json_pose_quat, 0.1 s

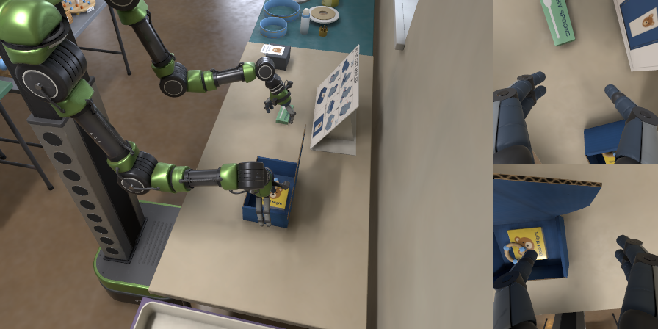R 604 -158 171, 20 -3 -98, -6 -100 2, 120, tips 0 -69 146, 12 68 147, -12 68 147. L 585 330 135, 3 19 -98, 87 -48 -7, 89, tips 0 54 145, 12 -53 147, -12 -53 147. Base. Camera 672 -910 1243, -12 64 -75, 99 17 -1
{"right": {"position": [0.604, -0.158, 0.171], "rotation": [0.012, 0.994, -0.029, 0.102], "gripper": 0.120, "thumb": [0.000, -0.069, 0.146], "index": [0.012, 0.068, 0.147], "middle": [-0.012, 0.068, 0.147]}, "left": {"position": [0.585, 0.330, 0.135], "rotation": [0.077, -0.859, -0.502, -0.062], "gripper": 0.089, "thumb": [0.000, 0.054, 0.145], "index": [0.012, -0.053, 0.147], "middle": [-0.012, -0.053, 0.147]}, "base": [0.000, 0.000, 0.000]}

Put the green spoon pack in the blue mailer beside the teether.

{"right": {"rotation": [0.013, 0.994, -0.029, 0.102], "gripper": 0.119, "index": [0.012, 0.067, 0.147], "middle": [-0.012, 0.067, 0.146]}, "left": {"position": [0.596, 0.400, 0.126], "rotation": [0.096, -0.805, -0.581, -0.076]}}
